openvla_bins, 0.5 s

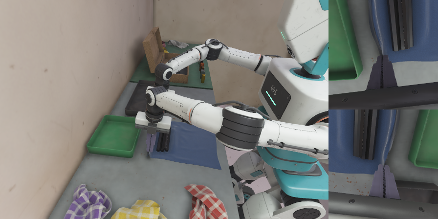R -38 45 941, -14 80 59, -98 -18 1, 2. L -60 162 777, -14 80 59, 99 17 -1, 2. Base. Camera 624, 4 -81 -58

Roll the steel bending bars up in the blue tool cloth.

147 119 119 131 111 152 0 147 120 119 132 111 152 11 128 128 128
